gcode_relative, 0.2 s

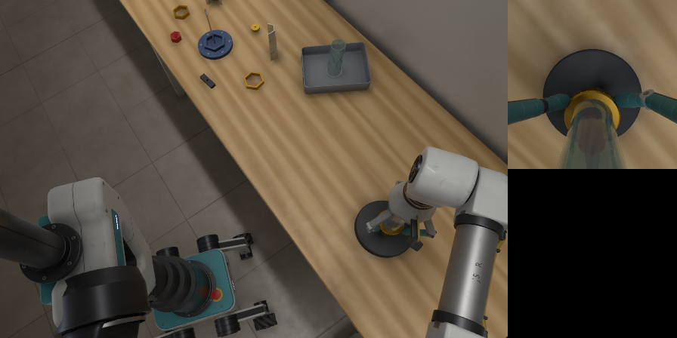R 612 -64 72, 0 0 -100, -57 82 0, 53, tips 0 -33 198, 29 16 199, -28 16 198. Base. Camera 338 -185 881, 1 40 -92, 96 -28 -11

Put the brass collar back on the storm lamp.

G91 G1 X0.2 Y0.1 Z-0.4 A0.0 B0.0 C-25.2 S38.1
M100 (thumb) 0.0 -13.9 3.1
M100 (index) 17.3 11.2 6.7
M100 (middle) -16.2 10.3 5.9
